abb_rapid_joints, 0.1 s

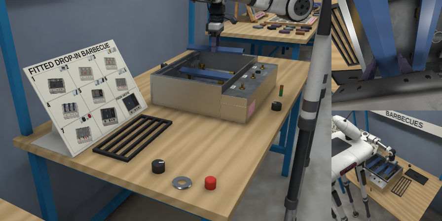R joints -42 103 96 131 84 77 85, 578 -140 167, 1 0 -100, -13 99 -1, 55. Torso joints 670. Base. Camera 39 1274 543, 45 -79 -42, -87 -49 -2
MoveAbsJ [-42.3,103.2,96.0,131.0,84.5,76.6,85.0], vmax, fine, tool0;
g_MoveTo 55.5;
Set_torso [669.7];
Set_base [0.0,0.0,0.0];

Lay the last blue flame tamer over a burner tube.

MoveAbsJ [-41.0,101.5,98.8,134.3,87.9,75.2,87.9], vmax, fine, tool0;
g_MoveTo 45.5;
